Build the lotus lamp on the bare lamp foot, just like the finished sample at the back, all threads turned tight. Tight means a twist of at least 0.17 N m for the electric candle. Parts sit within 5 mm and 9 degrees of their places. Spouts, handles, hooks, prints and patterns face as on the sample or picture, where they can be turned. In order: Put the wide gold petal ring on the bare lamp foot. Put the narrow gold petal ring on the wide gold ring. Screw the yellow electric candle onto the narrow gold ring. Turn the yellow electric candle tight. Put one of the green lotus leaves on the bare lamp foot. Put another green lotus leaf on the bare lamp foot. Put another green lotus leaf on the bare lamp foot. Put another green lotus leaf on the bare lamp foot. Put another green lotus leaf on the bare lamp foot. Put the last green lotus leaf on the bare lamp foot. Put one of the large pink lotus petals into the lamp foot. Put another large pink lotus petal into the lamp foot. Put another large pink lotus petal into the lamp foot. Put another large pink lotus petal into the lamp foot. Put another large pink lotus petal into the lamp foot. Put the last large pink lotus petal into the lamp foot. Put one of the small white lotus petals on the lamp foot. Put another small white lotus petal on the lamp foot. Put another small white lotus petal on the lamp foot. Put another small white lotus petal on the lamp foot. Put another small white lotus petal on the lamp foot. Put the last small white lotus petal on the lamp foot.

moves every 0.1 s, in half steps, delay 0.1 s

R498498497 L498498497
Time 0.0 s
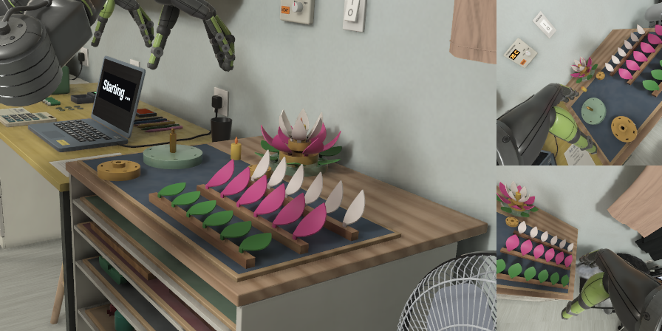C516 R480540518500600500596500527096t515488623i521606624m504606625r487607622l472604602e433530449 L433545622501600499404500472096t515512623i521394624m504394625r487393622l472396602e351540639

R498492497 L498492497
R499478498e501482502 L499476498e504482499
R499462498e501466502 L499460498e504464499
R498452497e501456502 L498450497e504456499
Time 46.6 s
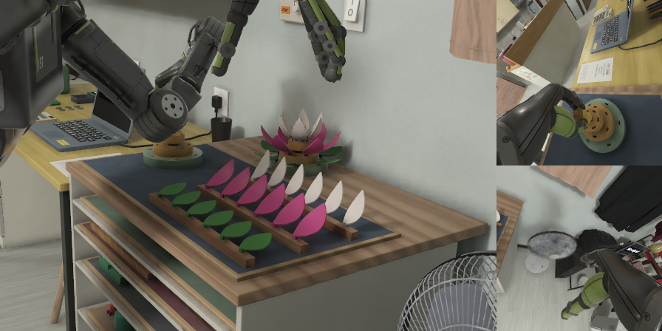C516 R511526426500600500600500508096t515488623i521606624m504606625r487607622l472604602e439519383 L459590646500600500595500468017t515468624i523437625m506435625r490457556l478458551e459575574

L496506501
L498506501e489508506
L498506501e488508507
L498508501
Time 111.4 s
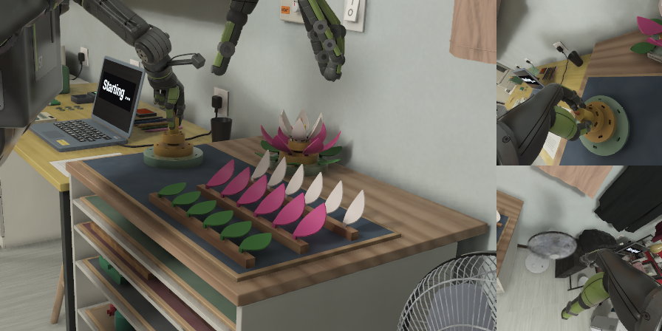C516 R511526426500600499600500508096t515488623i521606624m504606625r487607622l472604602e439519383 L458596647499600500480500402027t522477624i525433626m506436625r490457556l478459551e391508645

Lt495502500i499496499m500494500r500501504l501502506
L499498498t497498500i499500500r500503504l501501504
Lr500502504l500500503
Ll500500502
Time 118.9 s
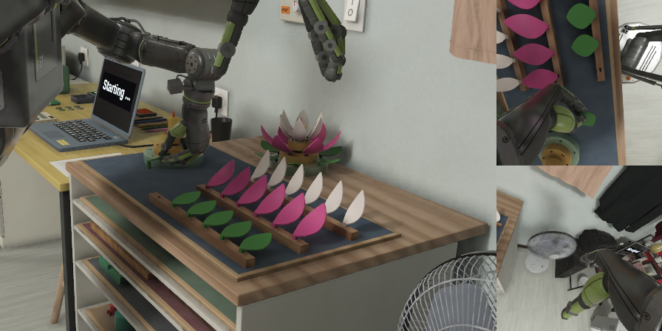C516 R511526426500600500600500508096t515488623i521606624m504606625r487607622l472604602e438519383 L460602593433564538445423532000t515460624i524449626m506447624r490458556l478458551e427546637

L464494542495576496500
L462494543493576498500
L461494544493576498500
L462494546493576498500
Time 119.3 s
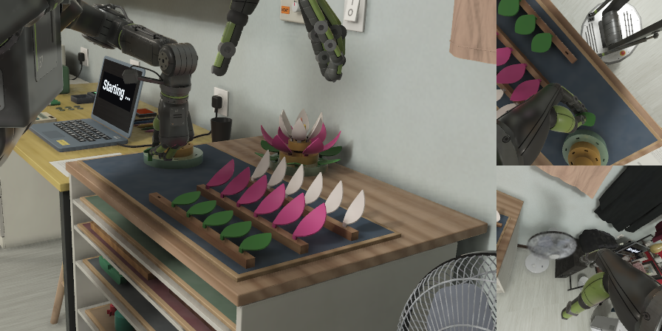C516 R512526426500600500600500508096t515488623i521606624m504606625r487607622l472604602e438519383 L454601604467568566470426561000t515460624i524449626m506447624r490457556l478458551e417539642

L462494546492576499500
L462494546493576500500
L463494548493574500500
L465494546492572503500
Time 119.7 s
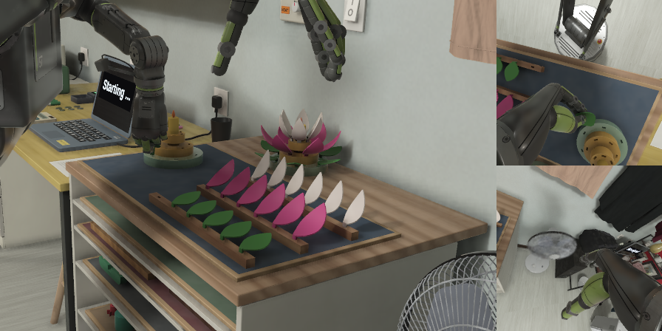C516 R511526426500600499600500508096t515488623i521606624m504606625r487607622l472604602e438519383 L447600614508571570509430571000t515460624i524449626m506447624r490457556l478458551e401523646

L470494543494566502500e436426485
L473496538494556502500e447436482
L478496531494546502500e464444482
L483496528497538502500e474458485
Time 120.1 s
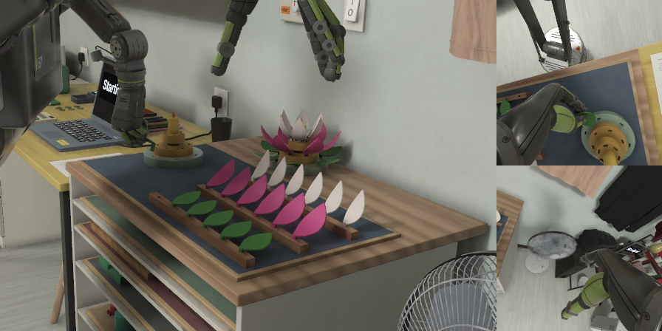C516 R511526426500600499600500508096t515488623i521606624m504606625r487607622l472604602e439519383 L442599623537574556541433562000t515460624i524449626m506447624r490457556l478458551e387506644

L490500520498528501500
L492504513498520501500
L495506506500510503500t504482493i498509496m500506497
L498504504501504502500
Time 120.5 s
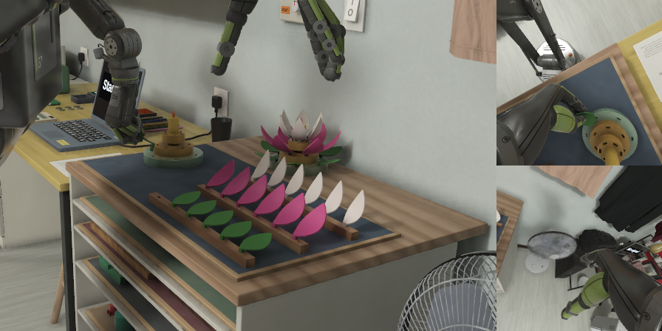C516 R511526426500600499600500508096t515488623i521606624m504606625r487607622l472604602e439519383 L440600627546575546553434553000t515460624i524449626m506447624r490457556l478458551e383499641

L498502501
hold
hold
hold
L498504501500498493500
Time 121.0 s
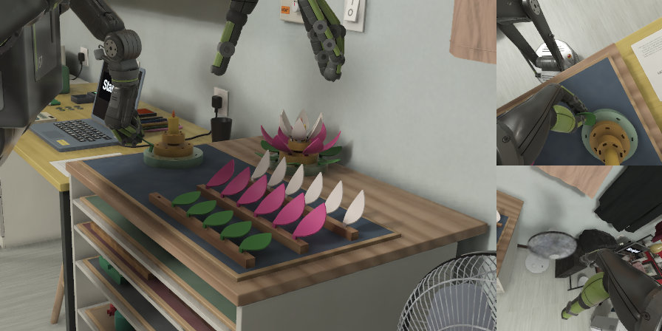C516 R511526426500600499600500508096t515488623i521606624m504606625r487607622l472604602e439519383 L440600627547575546554434553000t515460624i525449625m507447624r490457556l478458551e384499641

L497508502499496488500
L494508502498496487500
L496506501499498488500
L497504500500500490500
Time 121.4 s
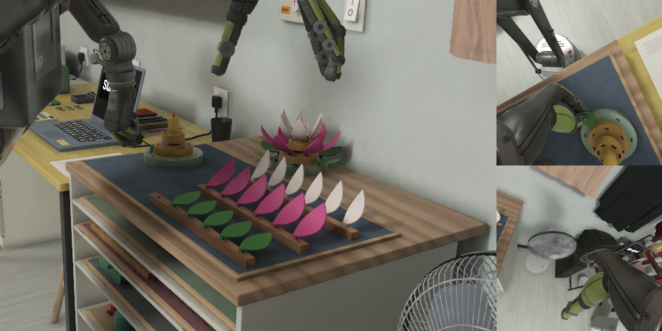C516 R511526426500600499600500508096t515488623i521606624m504606625r487607622l472604602e439519383 L439602627551572547548431554000t515460624i525449625m507447624r490457556l478458551e382498641

L497504500500500493500
hold
hold
L498498501500498500500
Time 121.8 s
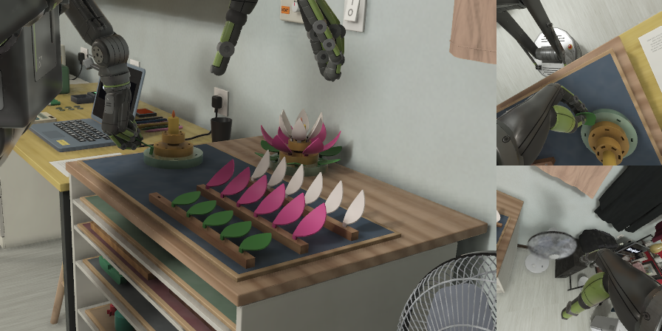C516 R511526426500600499600500508096t515488623i521606624m504606625r487607622l472604602e439519383 L439603627554570547544429554000t515460624i525449625m507447624r490457556l478458551e381497640

hold
hold
L500500500
hold
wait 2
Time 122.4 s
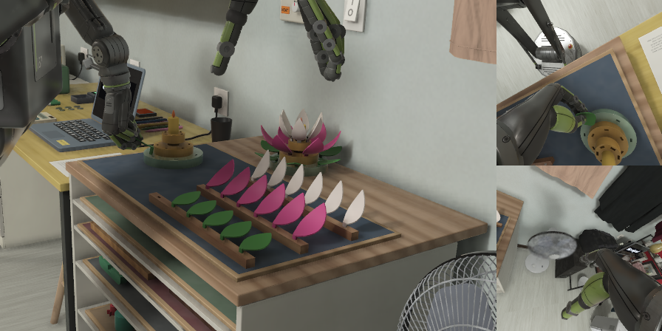C516 R511526426500600499600500508096t515488623i521606624m504606625r487607622l472604602e439519383 L439603627554570547544429555000t515460624i525449625m507447624r490457556l478458551e381497640

hold
L501502502500500497500
L504506505
L504506505
L504506502500502500500
L506506501t505482493
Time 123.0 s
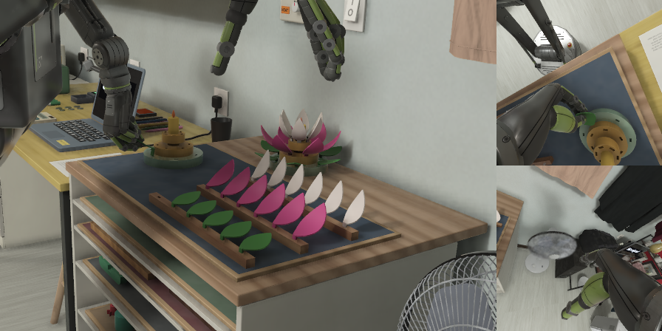C516 R511526426500600499600500508096t515488623i521606624m504606625r487607622l472604602e439519383 L440604628555569547543428555000t515460624i525449625m507447624r490457556l478458551e382498640

L504508499500502503500
L500508500498502507500
L498506501497502510500
L500504500498502507500
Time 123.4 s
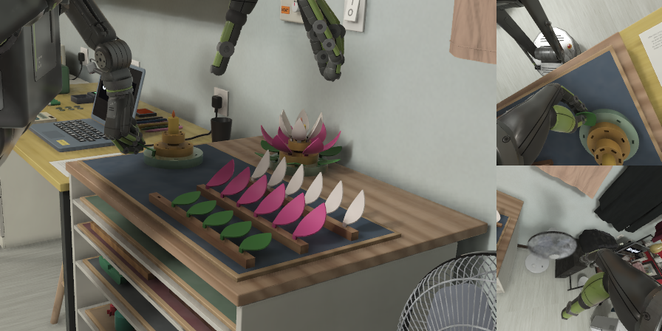C516 R511526426500600499600500508096t515488623i521606624m504606625r487607622l472604602e439519383 L440606628554571546546430555000t516460624i525449625m507446624r490457556l478458551e383499641

hold
hold
hold
L500500500
hold
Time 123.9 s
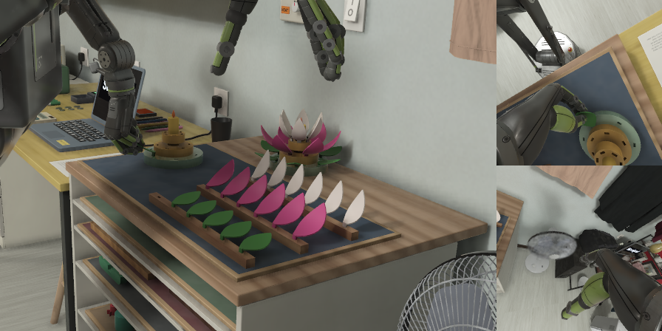C516 R511526426500600499600500508096t515488623i521606624m504606625r487607622l472604602e439519383 L440606628552573545548432555000t516460624i525449625m507446624r490457556l478458551e384500642

hold
L500502503492502513500t505472487i495514494m498511495r500500501l501501501
L501502504484504525500t507461478i493520490m498516491
L502502503483506528500t507461477m498517490
L501504502484506525500i493521489r500500499
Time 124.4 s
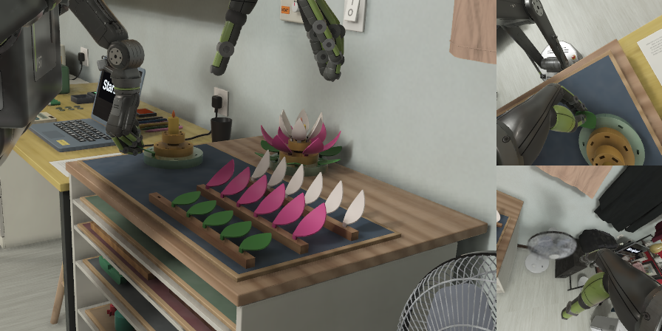C516 R511526426500600499600500508096t515488623i521606624m504606625r487607622l472604602e438519383 L440607628544581539557442558000t515458624i525449626m505447625r490457557l478459552e386501642

L500506500487504522500i493522488l500499499
L497506500489502518500
L496508498491500512500
L496510498496500505500
